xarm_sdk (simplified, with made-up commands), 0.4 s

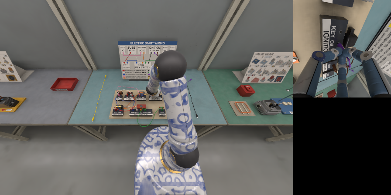R 533 73 78, 49 -18 -86, 80 -30 52, 1, tips 0 -8 147, 5 6 144, -9 5 145. Base. Head 0 55. Camera 12 151 770, 57 0 -82, 0 -100 0
arm.set_servo_cartesian([532.6, 73.4, 78.2, 148.8, -0.2, 69.7])
arm.set_gripper_position(7)
arm.move_thumb(0.0, -7.7, 146.5)
arm.move_index(5.3, 5.8, 143.6)
arm.move_middle(-8.9, 5.1, 145.1)
base.move(0.0, 0.0, 0.0)
head.move(0.0, 55.0)

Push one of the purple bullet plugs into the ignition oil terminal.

arm.set_servo_cartesian([529.9, 75.9, 66.8, 149.2, -0.2, 69.8])
arm.set_gripper_position(0)
arm.move_thumb(0.0, -6.8, 145.7)
arm.move_index(-6.9, -1.0, 134.7)
arm.move_middle(2.6, 3.0, 139.4)
